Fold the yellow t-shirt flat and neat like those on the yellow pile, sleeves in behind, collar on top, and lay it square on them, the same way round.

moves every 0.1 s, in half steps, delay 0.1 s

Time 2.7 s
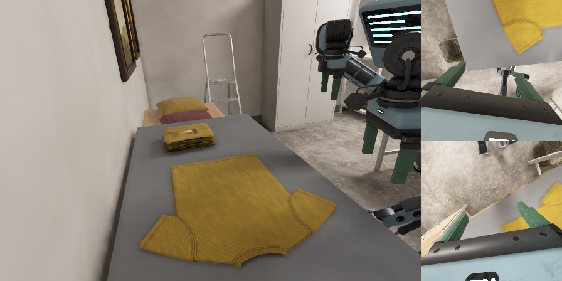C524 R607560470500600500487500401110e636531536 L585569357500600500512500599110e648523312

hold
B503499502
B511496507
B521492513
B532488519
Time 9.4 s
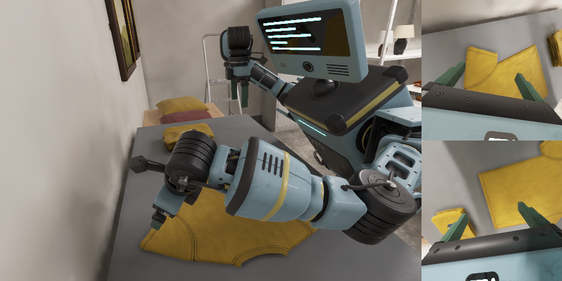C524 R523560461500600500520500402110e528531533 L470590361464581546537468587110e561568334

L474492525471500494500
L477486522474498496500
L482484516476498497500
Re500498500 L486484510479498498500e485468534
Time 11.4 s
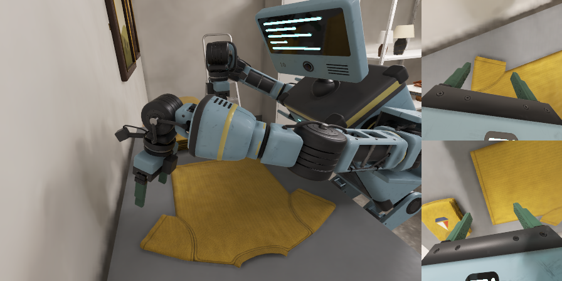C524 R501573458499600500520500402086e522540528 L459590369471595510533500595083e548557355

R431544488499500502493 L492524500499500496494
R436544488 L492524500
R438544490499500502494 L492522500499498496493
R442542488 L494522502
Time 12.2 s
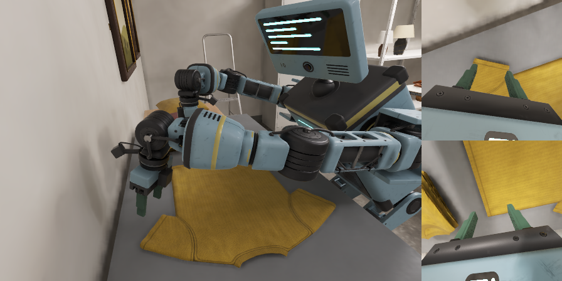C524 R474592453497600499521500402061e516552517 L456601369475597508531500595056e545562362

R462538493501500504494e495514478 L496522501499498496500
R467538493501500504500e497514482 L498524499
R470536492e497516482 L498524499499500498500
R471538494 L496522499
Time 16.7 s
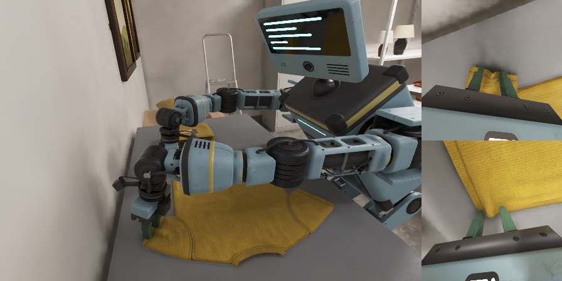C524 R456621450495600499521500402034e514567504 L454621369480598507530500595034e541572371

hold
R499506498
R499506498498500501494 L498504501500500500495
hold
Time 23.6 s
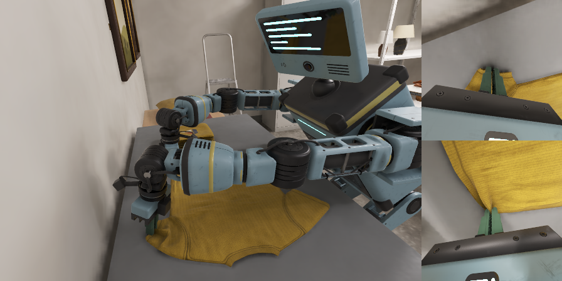C524 R456621449495600499522500402003e514567503 L454621369480598506530500595005e541572370

R502490501497500505500 L504480499501494504500
R502486501498502507500 L506474498502492506500e519482452
R505486503499502509500 L509472501502492508500
R505486503499500509500 L513470502502492508500
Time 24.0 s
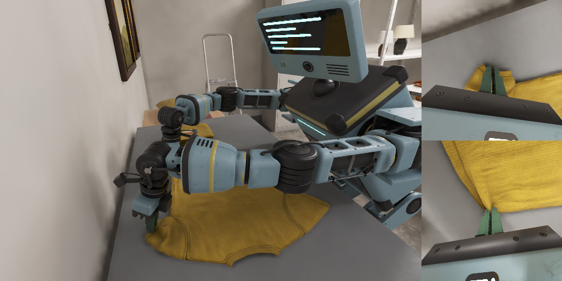C524 R457619449491600498521500402003e513565507 L455617369477597506526500597004e545569360

R507484502499500509500 L513468502502492508500
R507484502499500509500 L516468504502490508500
R507484502499500509500 L518468503502490508500
R507484504497500509500 L520464502502490508500
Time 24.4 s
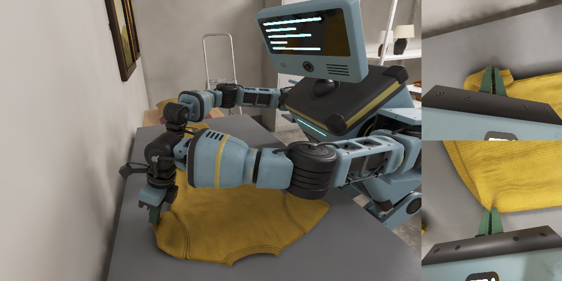C524 R458616449483598497521500402003e513563513 L459610370470595505518500598004e549566350

R509482503497500511500 L522464504502488508500
R511482503497500511500 L525466507501488510500
R513484502497500511500 L527466506501488510500e529476464
R514484504497500511500 L531468505501488510500
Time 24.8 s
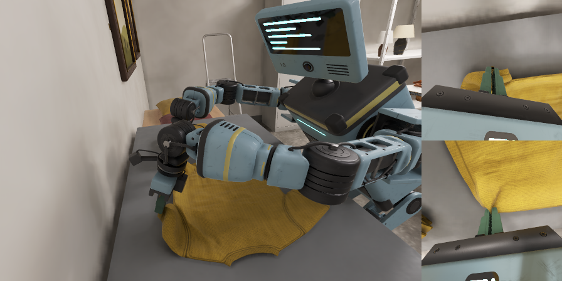C524 R460612450476597494522500402003e514560519 L463603371464593504511500599004e555562342

R516482505497500511500 L533466507501488510500
R516484505497500511500 L538470507501488510500
R516486505498500513500 L538470507501486510500
R518488505498500513500 L540474509501486510500
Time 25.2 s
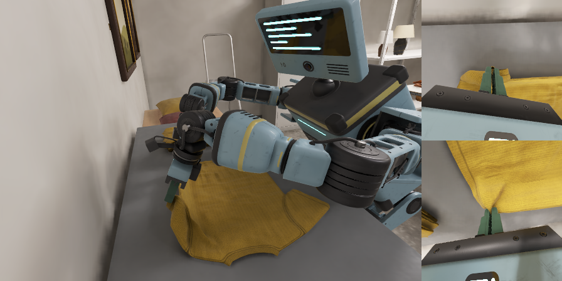C524 R464609451466594492522500402003e515558525 L472595372456590500500500600004e561558335

R520488504498502513500e509480522 L543476510499486511500
R520490504498500513500e509484522 L545480509499486511500e530486474
R521490506498500513500 L547484509499486511500
R521490506496500514500 L547484511500486513500
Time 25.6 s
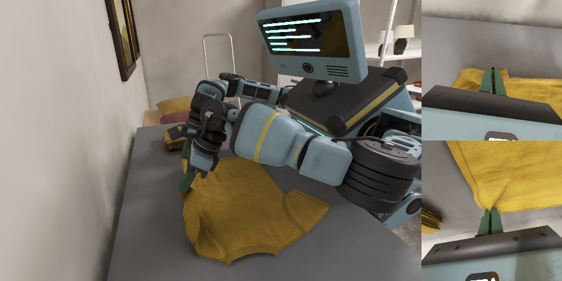C524 R469606452456589490522500402003e517554530 L481590375448585494489500599004e568555330

R523498506497500511500 L549494510499486511500
R520496504498500513500 L547494509499486511500
R521498506498500513500 L549500508499486511500
R521500506496500514500 L547504511497486511500e517492488
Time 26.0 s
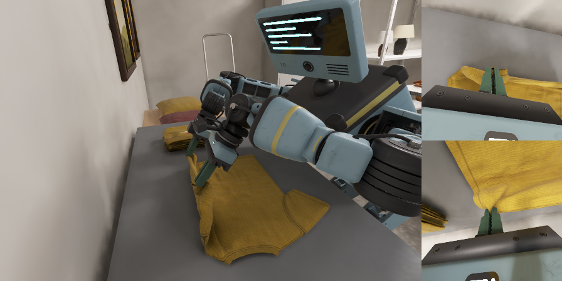C524 R473605453448585489522500402003e518554534 L491590377443581489480500598004e572555326

R520502504498500513500 L545506509497486509500
R514502504 L527504506
R504502501499502502500 L509504501501498502500
hold
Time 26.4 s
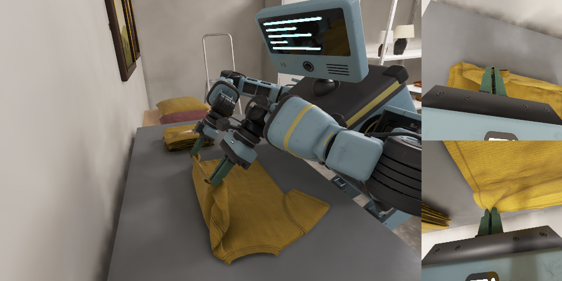C524 R477605454442581488522500402003e519554536 L498590378440578483473500596004e574554325

R500500500500500500500
hold
hold
hold
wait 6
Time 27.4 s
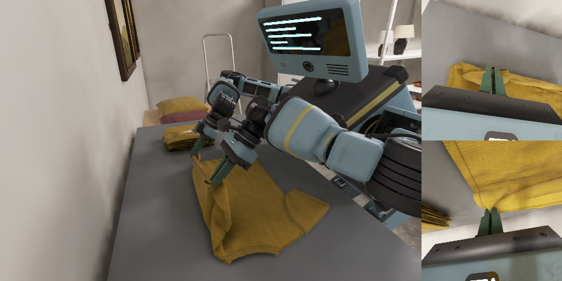C524 R476605454442581487521500402003e519554536 L498591378439578483473500596004e574554325

L504500501500498500500
R507504502500500506500 L518506503499492504500
R516506504497500511500 L534512508497488509500
R521508506496500514500 L542518508495486510500
R518508505498500513500 L540520509497486509500
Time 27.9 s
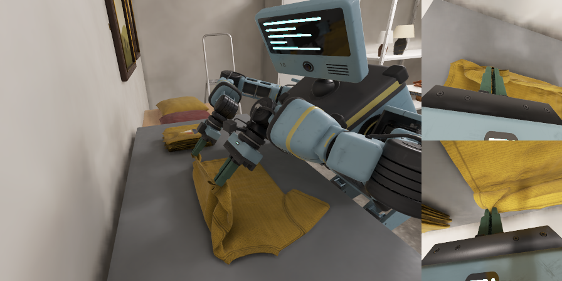C524 R479606454438577486521500402003e519555538 L503592379437575478467500594004e574555325

R516510505497500511500 L538526507497488509500e494500506
R516512504497500511500 L535528506497488509500
R514512504497500511500 L531526507497488509500
R513512502497500511500e499502498 L530528508497488509500
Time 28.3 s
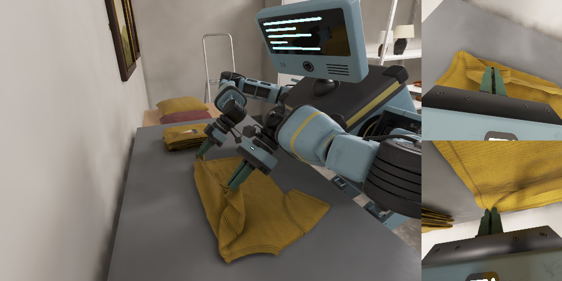C524 R482609455431571485522500402003e519556539 L511598381435570470458500591004e572556326

R511512503497500511500 L527530506496488507500
R511512503497500511500 L525532505496488507500
R509514503 L521532506497488505500
R509514503 L518532505498490501500
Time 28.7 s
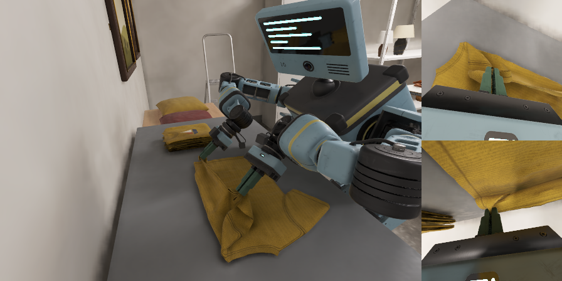C524 R485611456426565483522500402003e519558539 L517605382434565462450500587004e567559330

R507514502 L516530504500490500500e481498520
R506512500501500502500 L515530502500490500500e484484522
R504512501 L511526503500492500500e485488519
R504512501 L509526501500492500500e486494515
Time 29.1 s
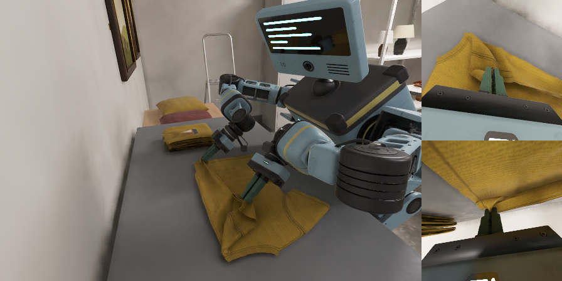C524 R486614456425564483522500402003e518559538 L520611383437564457444500583004e563558334

R504512501 L507524502500492500500e486492515
R504510501 L507520502500494500500e488498514
R502506501 L504512501502496499500e495498506
L502504499
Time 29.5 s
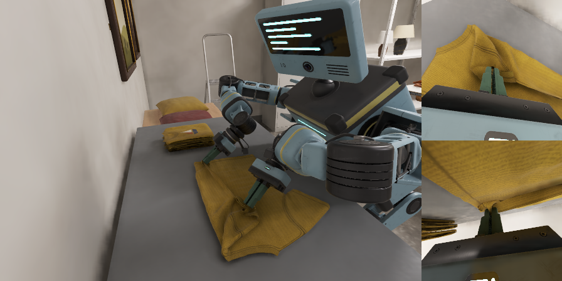C524 R487616456425564483522500402003e518561538 L522616384439564454439500580004e561557337

hold
R498498501
hold
hold
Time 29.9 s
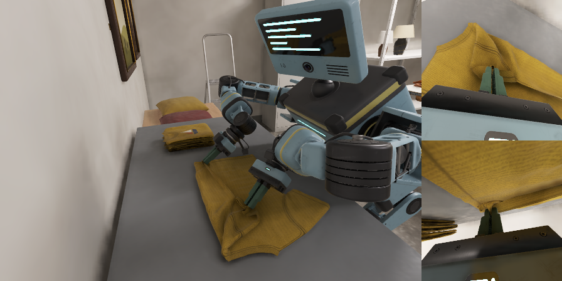C524 R487616456425564483522500402003e518561538 L522616384439565454439500579004e561557337

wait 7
R500496500 L498488499498502501500
R500494500 L497476497498504501500
R500492500 L494470495500506500500
R498492499 L492472494500506500500
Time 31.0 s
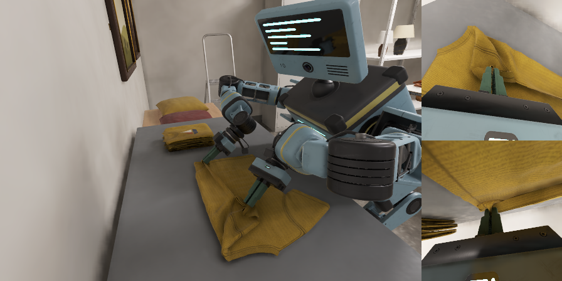C524 R487615456425564483522500402003e518560538 L521612383438564455441500581004e563555335

R496492499 L489472493500506500500
R496492499 L488472493500506500500
R496492499 L488474493500506500500
R496490499 L485476492500506500500
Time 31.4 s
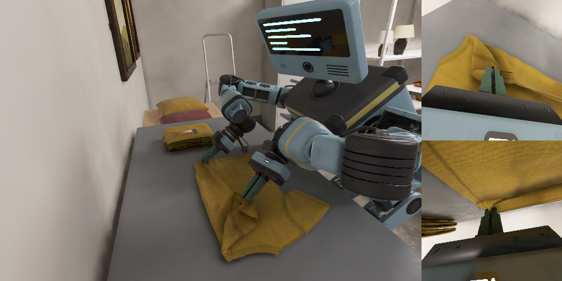C524 R486614456425564483522500402003e518559539 L519606382436564458445500583004e567552332

R493490498 L481476491498506501500e516486491
R491490499499500502500 L478474490498504501500e515484493
R489490497 L471474488499504502500e516486491
R487490498 L467476487499506502500
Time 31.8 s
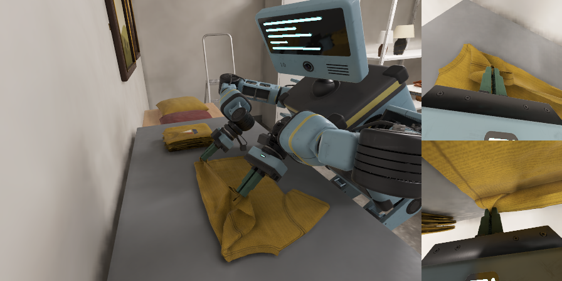C524 R485612456424563483522500402003e518558539 L515601380434564460448500585004e571549330

R486488496499500502500 L466476485499506502500
R486490496 L467478487499506502500
R489492497501502502500 L474484491499506502500
R492496500501502502500 L484490495498506501500
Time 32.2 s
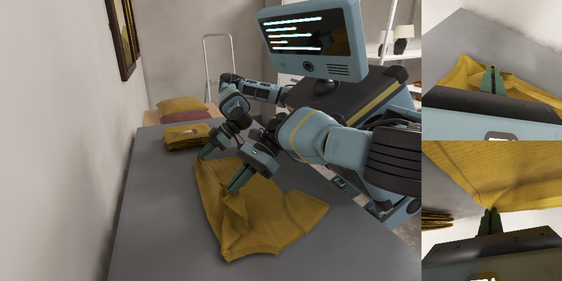C524 R481609455424562483521500402003e518558538 L507596377431562463453500588004e573549328

L493498496499500502500
R500504500499500502500 L500506500499496502500
R502506501 L505518503499496502500
R504508501 L508524500499494502500
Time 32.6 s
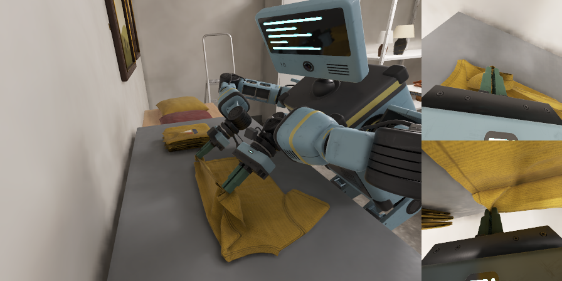C524 R481610455423561483521500402003e518558538 L506596376430561462452500588004e572550328

R504508501501500502500 L508526500499494502500
R504510501 L509528501501494502500
R504510501 L509528501499494502500e486508509
R504508501 L509528501499494502500e485508511
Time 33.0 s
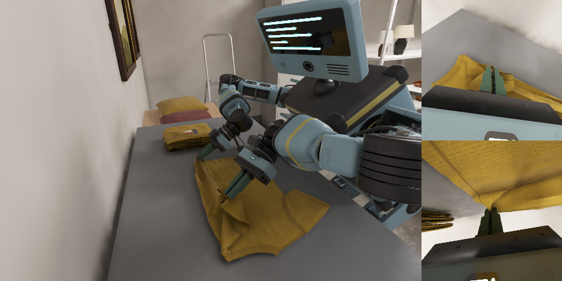C524 R482611455422560483521500402003e518559538 L508602377431559459448500586004e569552329

R505508503 L509526501500494500500e488506508
R504508501 L509524501501494498500e489510505
R504510501 L509522501499494498500e489512504
R504508501 L507520502500494500500e488508508
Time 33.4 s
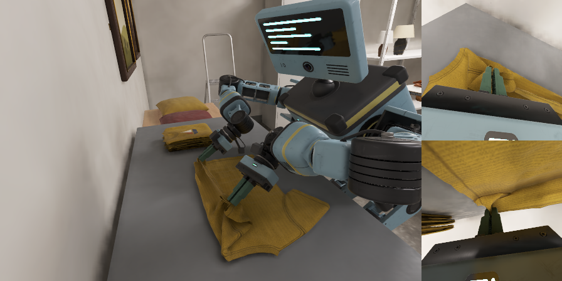C524 R483613455422560483521500402003e518560538 L510608377433559455444500583004e567555331

R505508503499500498500 L507522502502494499500
R505508503 L509522501502494499500
R504508501 L509522501499494498500
R504508501502500499500 L509520501499494498500
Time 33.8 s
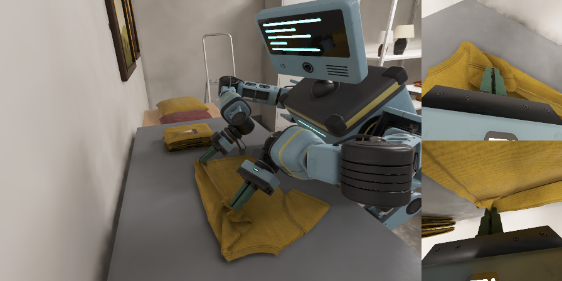C524 R484615456423561483521500402003e518562538 L512613377435560453441500581004e564557333

L504514501
hold
R500500500 L500500500
hold
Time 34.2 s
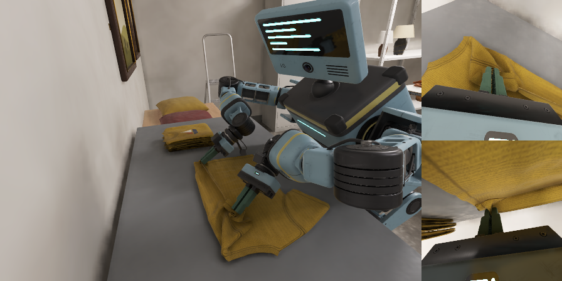C524 R485616456423561483522500402003e517562538 L513615377437560451439500579004e563558333

L498496501500502500500
R493494498501500496500 L489482499502506499500
R489488497500500494500e502484499 L480466496503512497500
R484484496500500494500 L473460494503514495500
R484486496502500493500 L473462494502514493500
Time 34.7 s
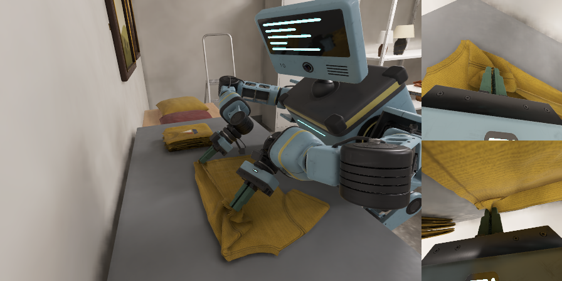C524 R483614455425563483522500402003e518559538 L510610377435562456444500583004e567554330

R482490497502500493500 L471468494502514493500
R482486495500500494500 L469468495503516495500
R482488497500500494500 L469472493503516495500
R482490495502500493500 L467474493503516495500
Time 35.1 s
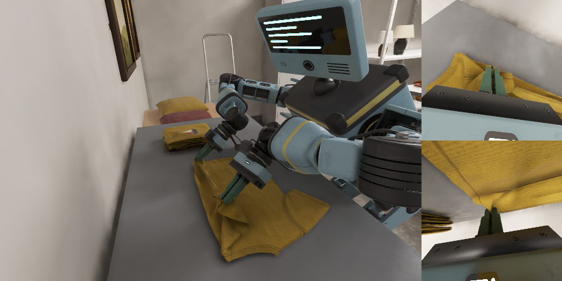C524 R479611454428567484522500402003e518557538 L503603376433566465454500589004e572552327

R480492496503500491500 L465478494502516493500
R480492496503500489500 L463484495503518491500
R477492494502500487500 L460486493503520489500e511494495
R475494495502500487500 L460486493503520489500e504494501
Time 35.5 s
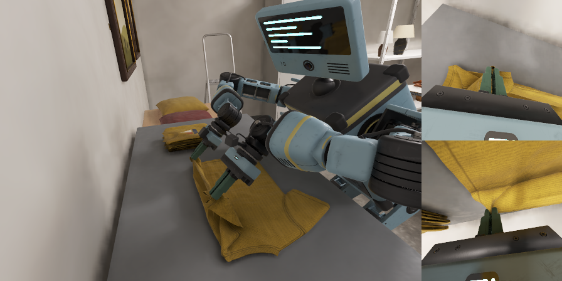C524 R475610453433573485522500402003e518556536 L495599374433570476466500594004e575551325

R475494495503500489500 L458486494503520489500e501496502
R477494494503500489500 L458488494503520489500
R477498494503500489500 L461494495503520489500
R478498496503500489500e498494486 L463498495503518489500
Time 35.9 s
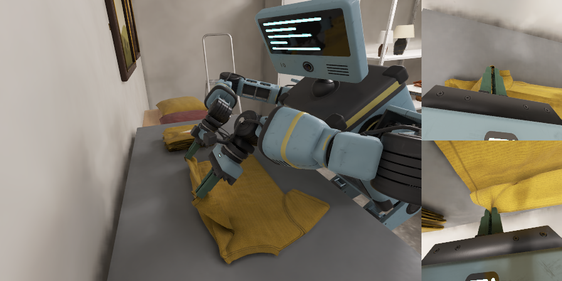C524 R469608452441580487522500402003e518556534 L485596373437577489482500598004e574551326

R480502496503500489500e497496482 L463504495501516489500
R482504495501500491500e497496484 L465508494501514489500
R482506495502500493500e496504489 L465514494499512490500
R482506495502500493500e495506485 L463516495500512492500
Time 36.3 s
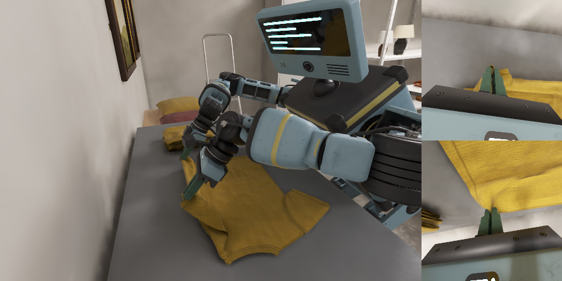C524 R465609451446584488522500402003e517555530 L478597372442581495492500600004e570552329

R484510496501500491500 L467520493501512491500
R487510498501500491500 L471516494501510491500
R491506499502500493500 L479514498500510492500
R494504500501500496500 L489510499500510494500
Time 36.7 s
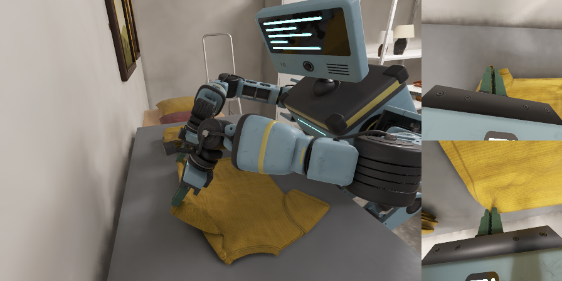C524 R462611451452587489522500402003e516557527 L471601370448585501501500600004e566555332

R498500501499502502500 L500502500499500502500
R504498501499502511500 L510496499498488513500
R509496503498500515500 L524492503499484517500
R514496504496500516500 L533492505499484517500
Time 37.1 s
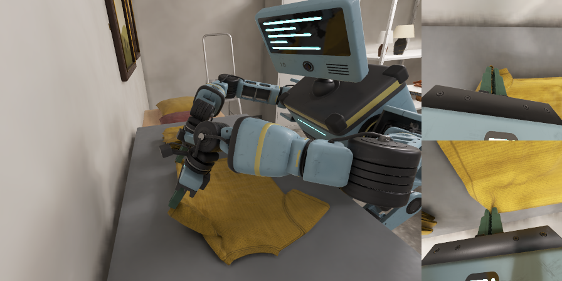C524 R462611451448585489521500402003e516556529 L472601370444583498498501600004e568555330

R518498505496500516500 L540490507500482519500e526490482
R520498504496500516500 L544490507500482519500e528488481
R520496504496500516500 L544492507499484517500e524490484
R518496505496500516500 L540494507499484517500
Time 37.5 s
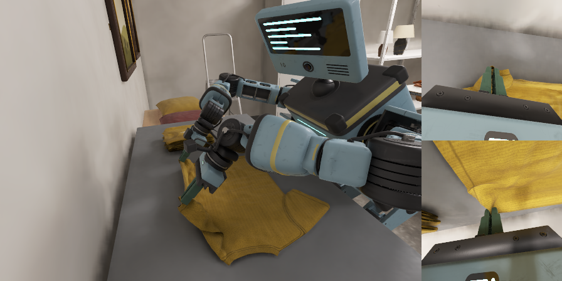C524 R466610451439578487522500402003e517556533 L481599372434574490485500599004e574552326

R518500505498500513500 L539500505498484513500
R516500504497500511500 L537500505497484511500
R516502504497500511500 L535504506497486509500
R516504505497500511500e502500508 L533508507497486509500
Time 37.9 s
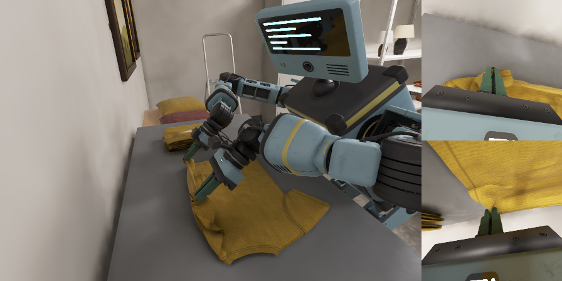C524 R470610452431571485522500402003e518557535 L489599373429567480473500596004e575553325

R516506504497500511500e502498506 L535512506497486509500
R516506504497500511500 L535514506497486511500
R516506504497502511500 L533514505499486511500
R516506504499502511500 L531516505499486509500
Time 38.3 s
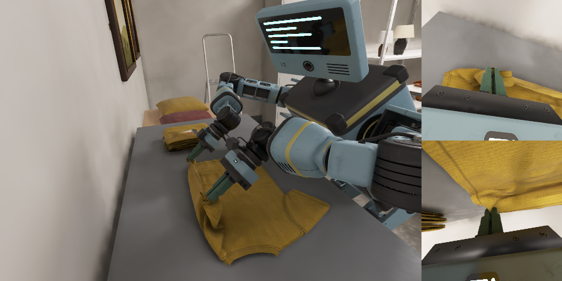C524 R474611453425564483521500402003e518557537 L498602375426561470462500593004e574554325

R513506502498500507500 L528516504497488505500
R513506502499500504500 L526516504497490503500
R512506505499500504500 L526520504499490502500e486502510
R511506503 L524522503499490502500e485500513
